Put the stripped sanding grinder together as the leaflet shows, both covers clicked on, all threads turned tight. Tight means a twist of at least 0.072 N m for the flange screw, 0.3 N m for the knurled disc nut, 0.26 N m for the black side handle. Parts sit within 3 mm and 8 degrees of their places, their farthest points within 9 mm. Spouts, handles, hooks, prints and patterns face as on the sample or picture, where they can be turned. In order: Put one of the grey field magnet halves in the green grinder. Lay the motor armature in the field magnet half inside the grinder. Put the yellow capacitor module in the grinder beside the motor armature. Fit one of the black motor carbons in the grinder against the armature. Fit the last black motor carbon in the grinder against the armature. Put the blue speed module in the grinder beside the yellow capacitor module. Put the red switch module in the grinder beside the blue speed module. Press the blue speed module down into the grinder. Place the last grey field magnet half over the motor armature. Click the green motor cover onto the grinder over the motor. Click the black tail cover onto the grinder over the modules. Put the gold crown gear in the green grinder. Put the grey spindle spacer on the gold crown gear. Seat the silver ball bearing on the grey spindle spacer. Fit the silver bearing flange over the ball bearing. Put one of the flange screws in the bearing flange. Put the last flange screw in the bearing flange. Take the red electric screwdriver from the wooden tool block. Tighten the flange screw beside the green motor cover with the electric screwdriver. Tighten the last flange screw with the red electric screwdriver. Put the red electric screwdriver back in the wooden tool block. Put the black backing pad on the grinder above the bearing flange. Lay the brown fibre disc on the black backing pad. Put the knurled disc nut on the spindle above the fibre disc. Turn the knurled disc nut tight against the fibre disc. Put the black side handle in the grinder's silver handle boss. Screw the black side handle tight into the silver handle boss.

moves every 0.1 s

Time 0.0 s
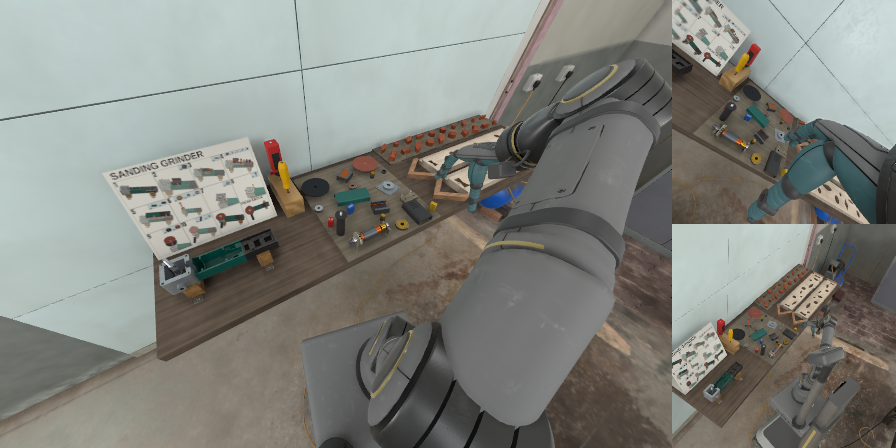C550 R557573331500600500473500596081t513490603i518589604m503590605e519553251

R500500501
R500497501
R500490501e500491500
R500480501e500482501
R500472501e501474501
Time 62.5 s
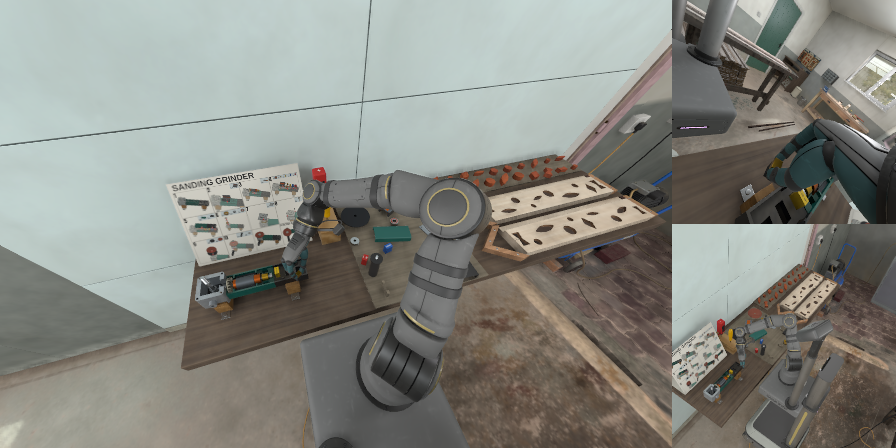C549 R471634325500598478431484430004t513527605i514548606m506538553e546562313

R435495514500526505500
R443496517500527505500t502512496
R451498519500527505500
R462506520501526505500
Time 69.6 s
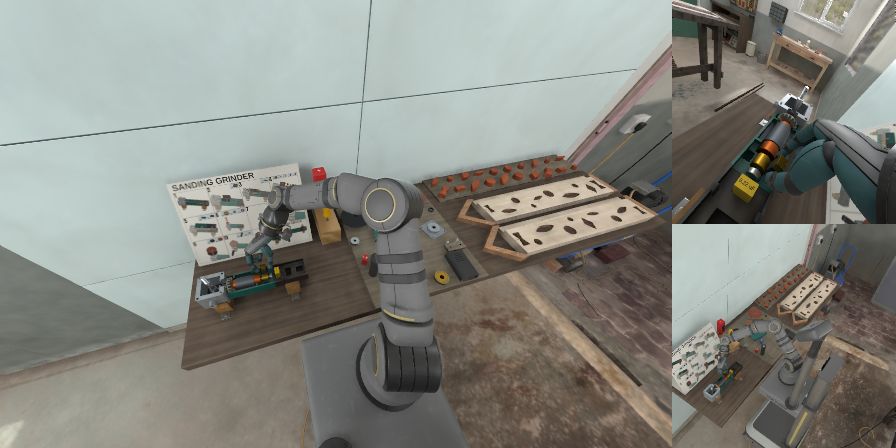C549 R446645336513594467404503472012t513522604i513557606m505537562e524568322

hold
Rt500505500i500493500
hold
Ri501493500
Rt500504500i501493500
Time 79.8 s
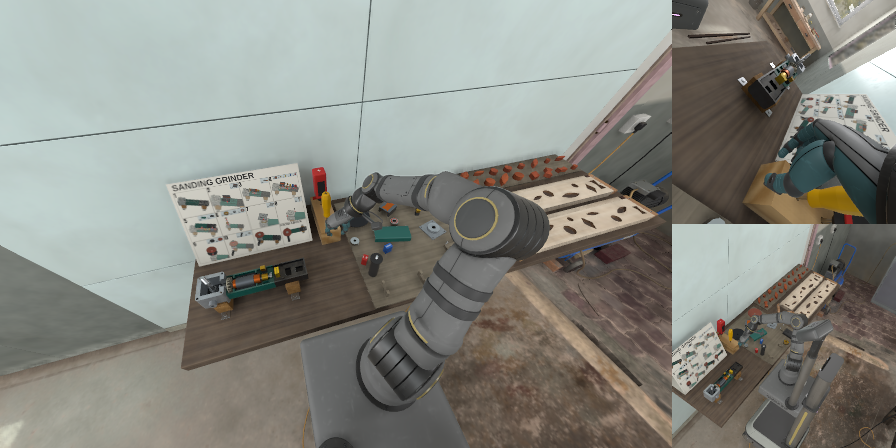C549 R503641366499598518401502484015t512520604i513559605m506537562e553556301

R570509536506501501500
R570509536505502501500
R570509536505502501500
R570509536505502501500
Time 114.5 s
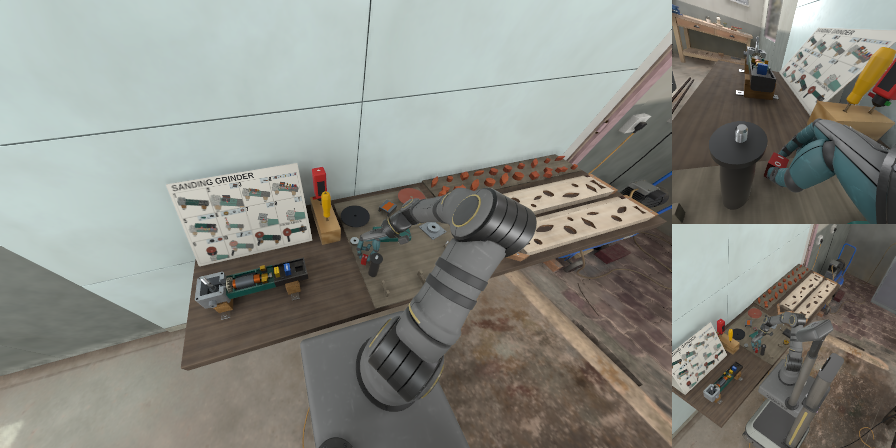C549 R524658352483588456407500536004t513528604i513552605m505536557e559565309

R500499501
R499493501500497500500i501488496m500500498
R497487502500494499500
R492480506500487499500
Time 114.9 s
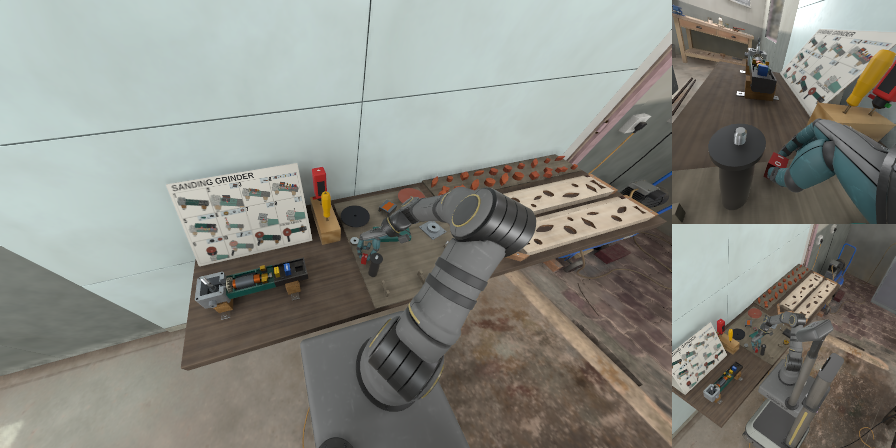C549 R524657352484588456406500534004t513528604i513553605m505536554e558564309

R486475509501482498500m500501499
R480473513501477498500
R476472515501474497500
R473473515501473497500
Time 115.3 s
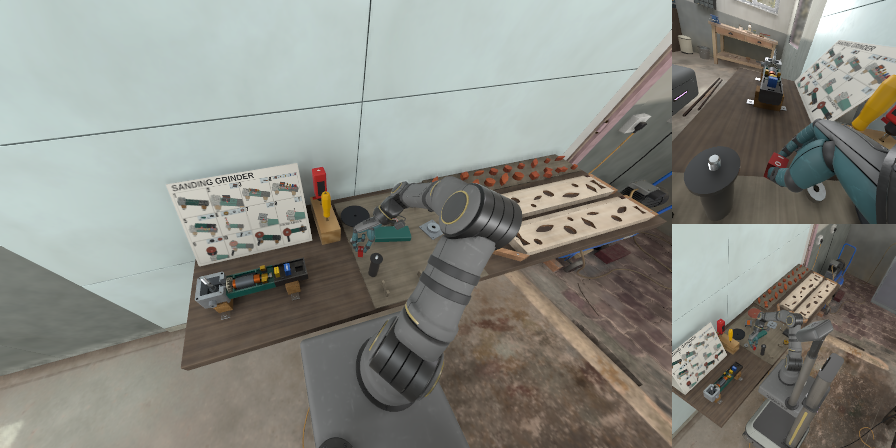C549 R519649355496589455401502514004t513528604i513553605m506537553e554564312

R472474514501473497500
R471475511502473498500
R471477509502473498500
R470479507502472498500
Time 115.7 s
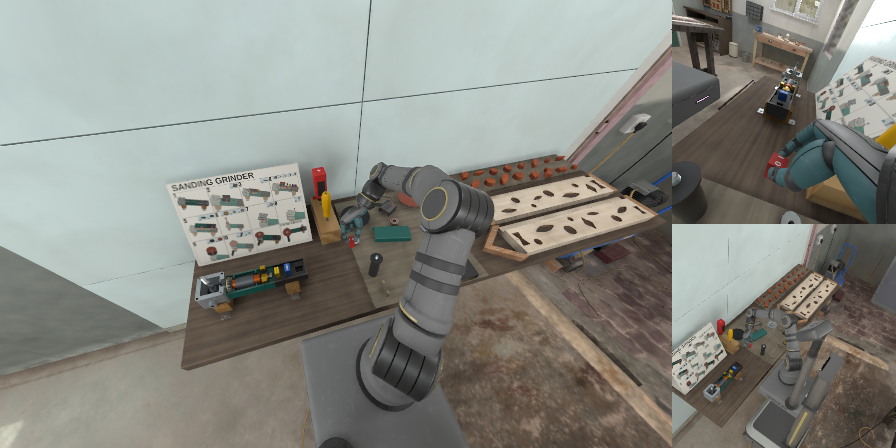C549 R511642359511590457401505485004t513528604i513553605m506537553e548566317

R470480505502472498500
R470483502502472498500
R470484499503473498500
R470487497503473499500
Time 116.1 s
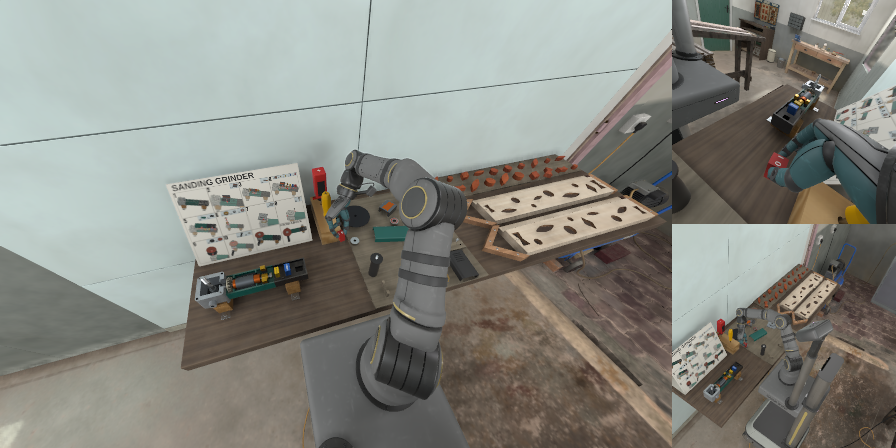C549 R503636360525590464410508457004t513528604i513553605m506537553e540569322

R470489495503473499500
R471492493503473499500
R471494491503473499500
R472496489503473499500
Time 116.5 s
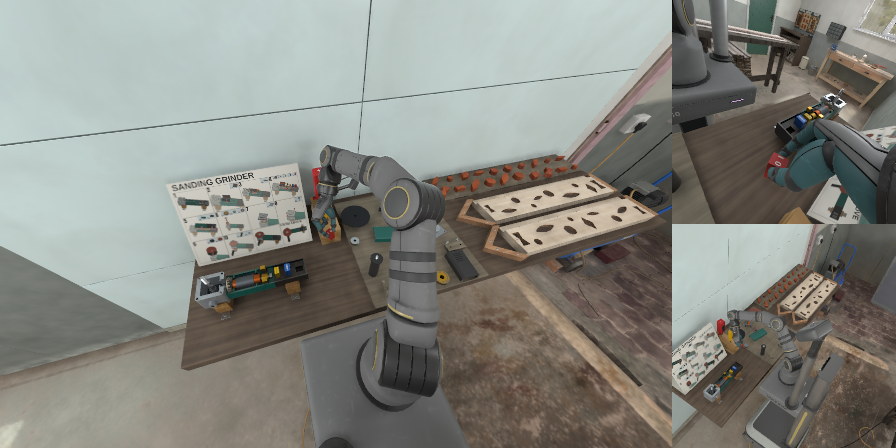C549 R494633359534591476426511434004t513528604i513553605m506537553e533570324

R472498488503472499500
R473499486503472500500
R474500485503472500500
R476501482503473501500
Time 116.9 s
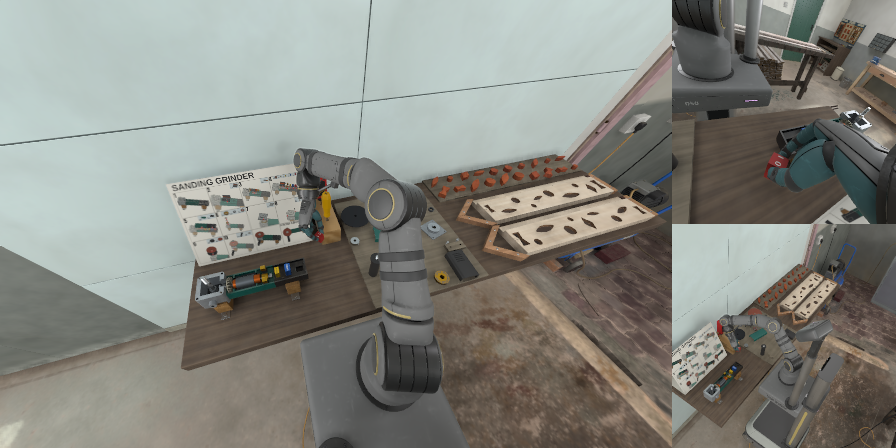C549 R486633356540591490448513416004t513528604i513553605m506537553e526571325

R478502481503473501500
R480502479503473501500
R482503477503472501500
R483503475503472501500
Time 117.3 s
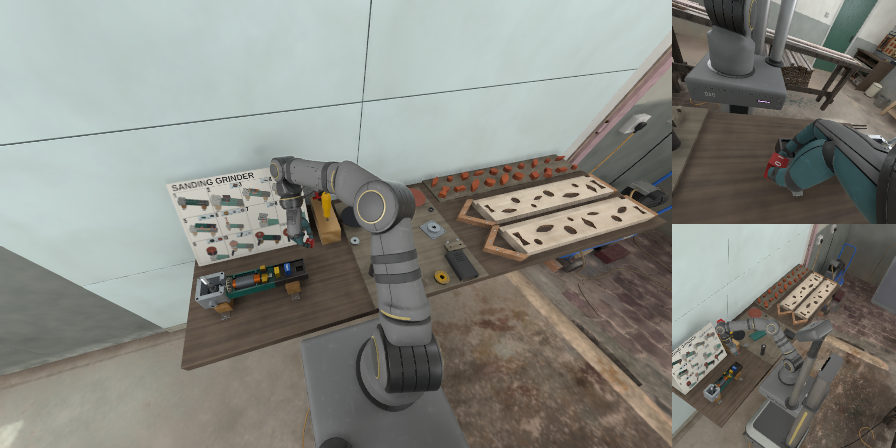C549 R479634350540591504473516405004t513528604i513553605m506537553e521570323

R485504473502472501500
R487505473502473501500
R488507473502473502500e494493492
R491510475502475502500e496494493
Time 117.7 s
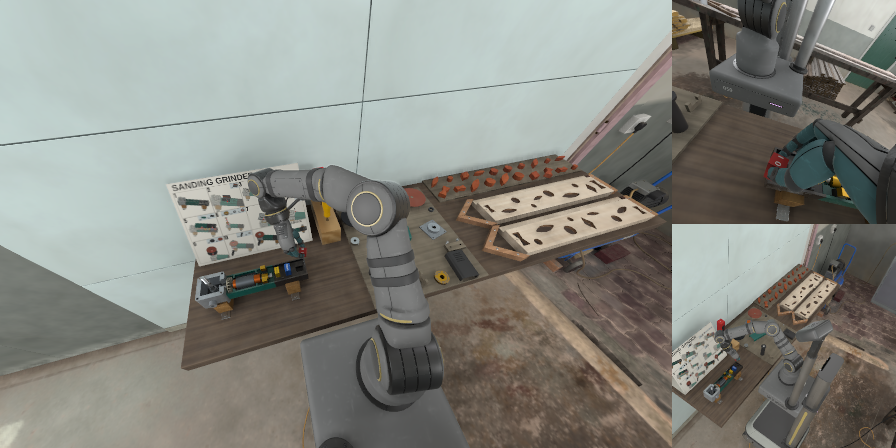C549 R475635343536592518502518402004t513528604i513553605m506537553e518567320

R493513478502477502500e497496495
R496515484502481502500
R498515489501485501500
R499512494
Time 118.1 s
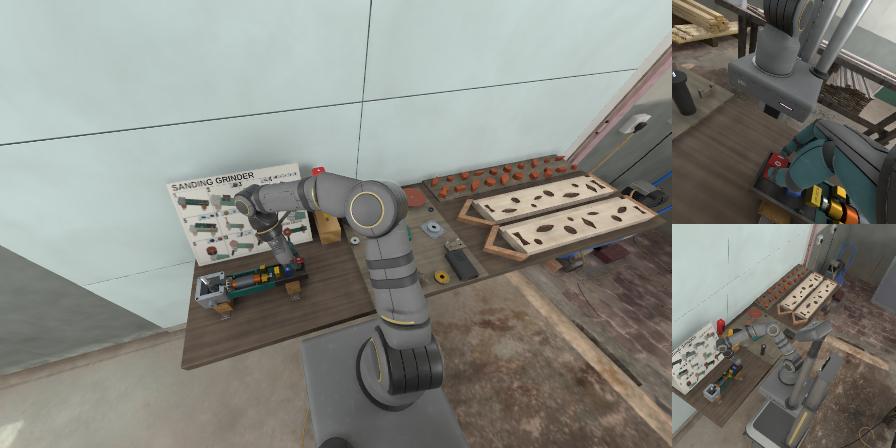C549 R472639337529592527523521405004t513528604i513553605m506537553e517566319

R500507498
R500503500500498501500t501510497m500501499
R501500500
hold
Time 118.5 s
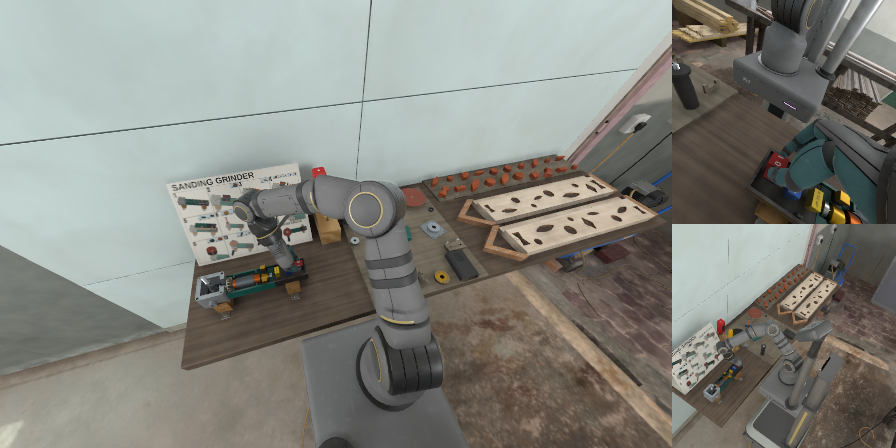C549 R472641337528592528527521406005t513528604i513552605m506538553e517566319

R501499500500500500500
hold
hold
R501502501499501500500
R502505501499502500500
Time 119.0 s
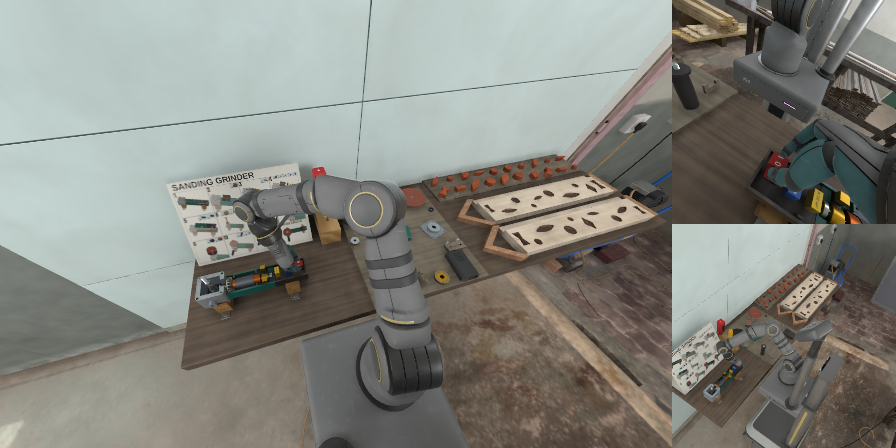C549 R472641337528592528527521406005t513528604i513552605m506538552e517566319

R502506501
R502505501
R503503501
R504501502
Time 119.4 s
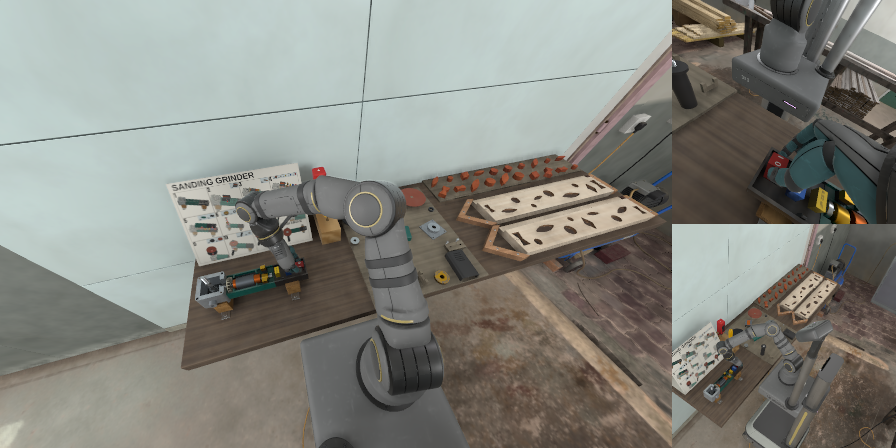C549 R473643337528592527525520405005t513528604i513552605m506538552e517567320

R504501500
R503500499499500499500
R500502500495501493500
R497503503491502486500
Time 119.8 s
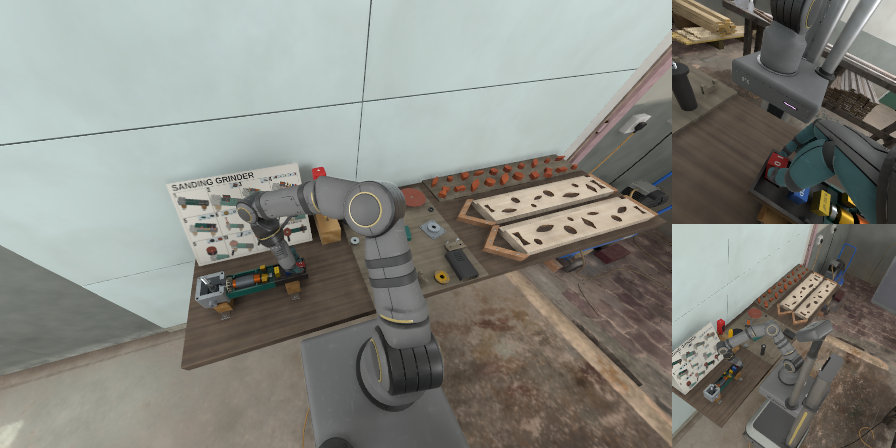C549 R473643337531592525525517405005t513528604i513552605m506538552e517567320

R494505505488502481500
R493506505488501480500
R494508504491501485500
R496509503
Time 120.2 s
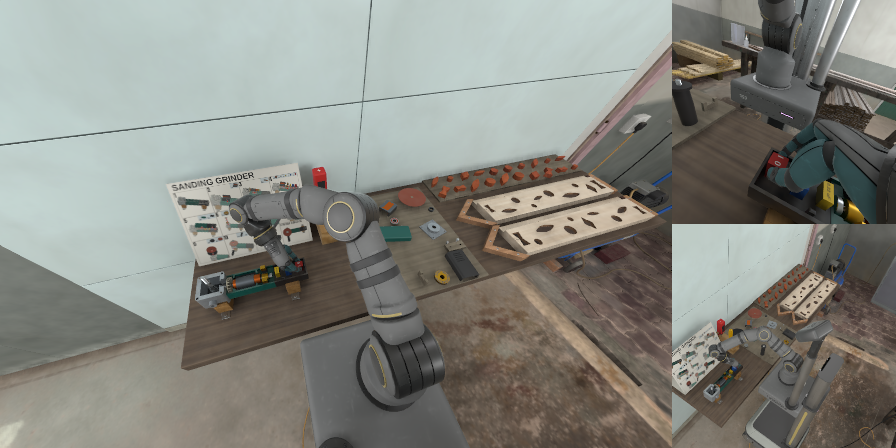C549 R472645338548587514525501403005t513528604i513552605m506538552e507578325

hold
R500505502499500498500
hold
hold
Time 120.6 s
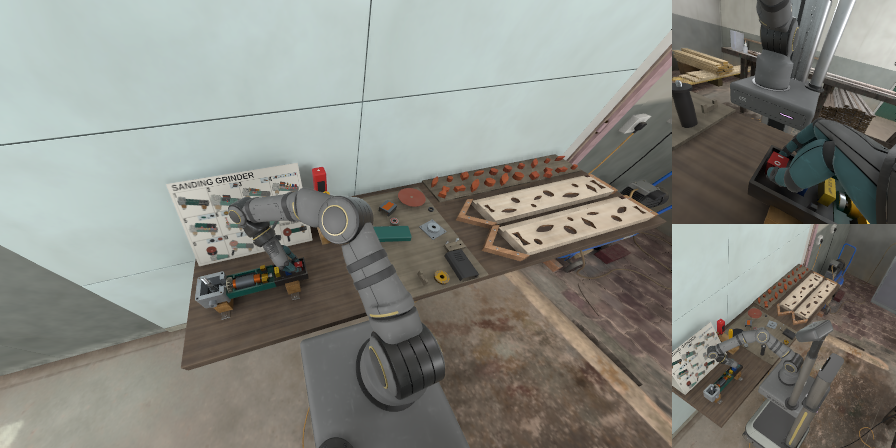C549 R471646338550585512525499403005t513528604i513552605m506538552e505581326

R501502501
hold
R501500501
hold
hold
hold
R501500501500500500500
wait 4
Rt500505499i501494499
Rt500499500i500501500
hold
Rt500498500i500501500
R501500500t500498500i500502500
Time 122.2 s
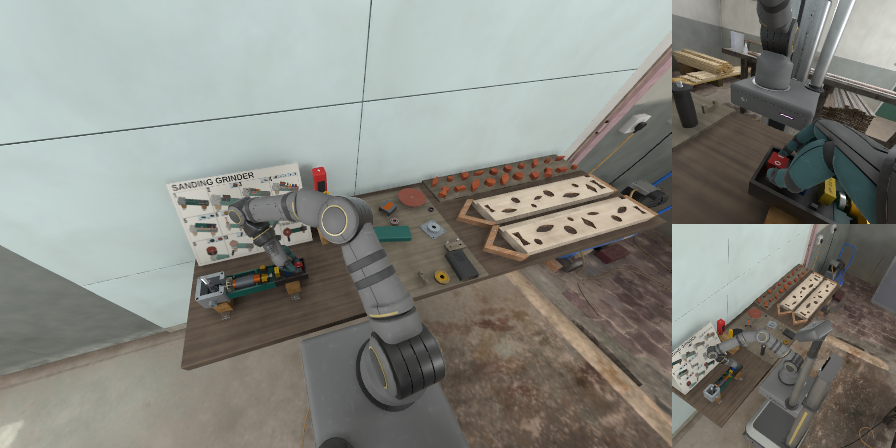C549 R471646338551585512525499403008t513526604i513555605m506538552e505581325

Rt500496500i500503500
Ri500503500
Rt500497500m500499503
Rt500498500m500499505
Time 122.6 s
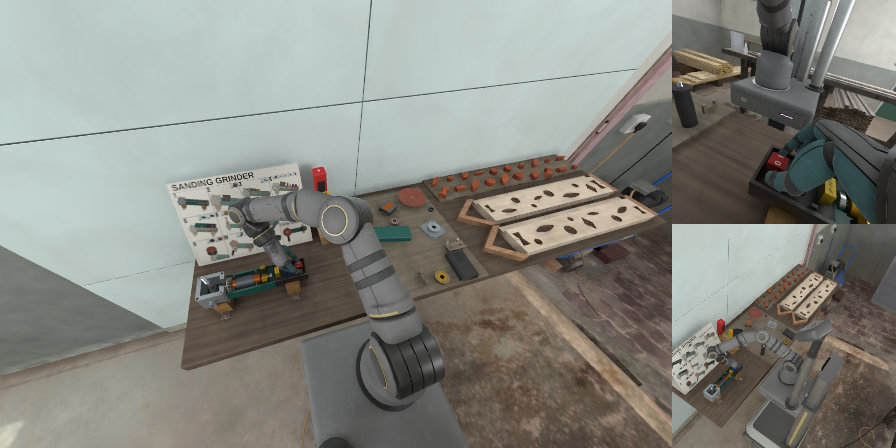C549 R471646338551585512525499403013t513522604i513558605m506538554e505581325

Rt500498500
Rm500500505
Rm500500502
Rm500500502
Rm500500502
hold
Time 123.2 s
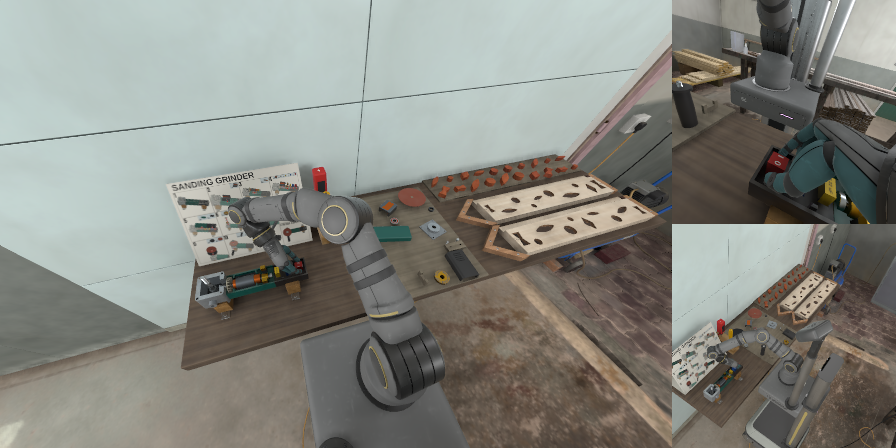C549 R471646338551585512525499403014t513521604i513558605m506537560e505581325

hold
Rm500500502
hold
hold
R501499500500500501500
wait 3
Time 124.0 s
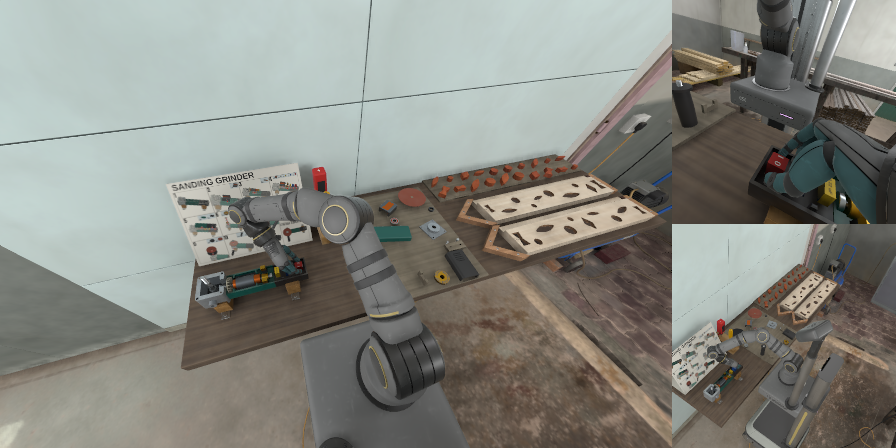C549 R471646338550586512525499403014t513521604i513558605m506537562e505581325

R501497501
R502494501500500501500
R502490501498500507500
R503488500497500514500
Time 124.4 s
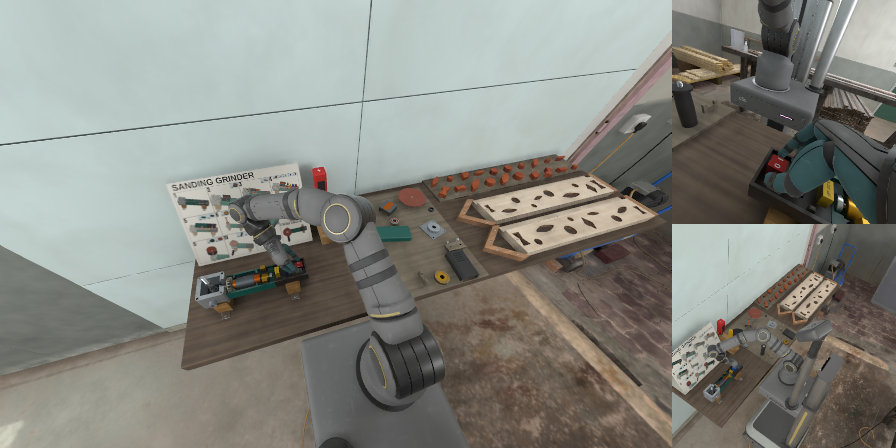C549 R472644338547587512525499403014t513521604i513558605m506537562e506580325

R504487501495500520500
R504487501494500523500t500502500i500497500
R504490501494500523500t500504500i500494500
R504494500494500522500
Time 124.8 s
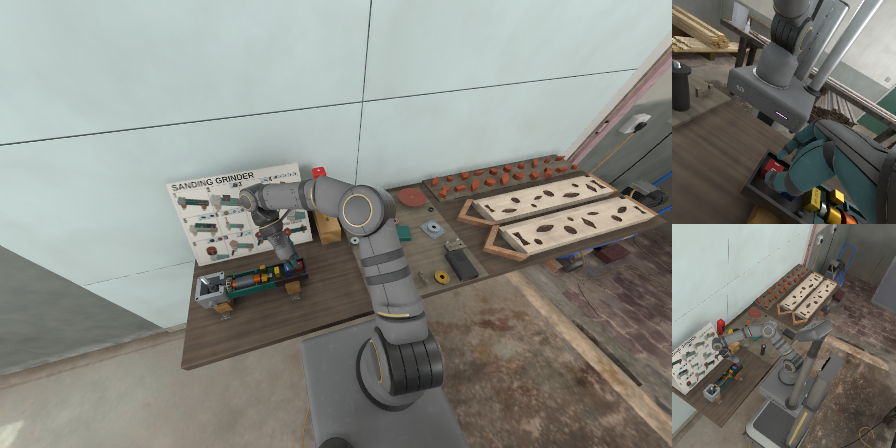C549 R472641338526596507526500403010t513523604i513554606m506537562e514574325

R504497500495500521500t500504500i500494500
R504499500495500520500t500503500i501494500
R504500501496500517500t500503500i501494500
R503500501497500514500t500503500i501494500
